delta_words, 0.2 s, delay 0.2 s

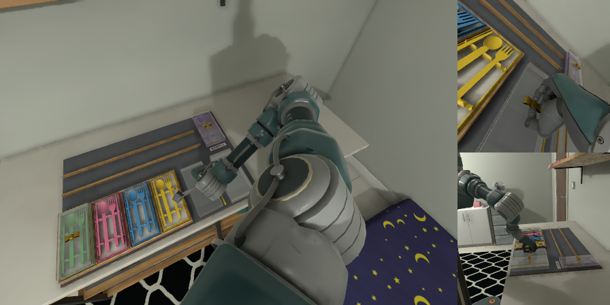R -111 691 320, 0 100 0, -45 0 89, 5, tips 17 30 106, 18 58 107, 6 43 70, -10 40 62, -21 40 56. Base. Head -56 55. Camera 715, 0 82 57, 100 0 0

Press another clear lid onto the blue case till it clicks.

R up 20 tipaway 0 close 5t501503499i501495498m500500496r500500497l500500498 B500500500 E501500
